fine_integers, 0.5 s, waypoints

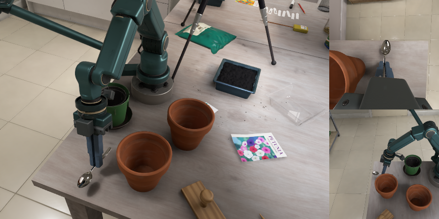R 318 -187 49, 30 -3 -95, -52 -84 -14, 5. Camera 719 -128 613, -70 18 -69, 17 98 8
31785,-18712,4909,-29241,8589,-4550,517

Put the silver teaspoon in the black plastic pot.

21124,-16645,13798,-29834,5156,3101,0
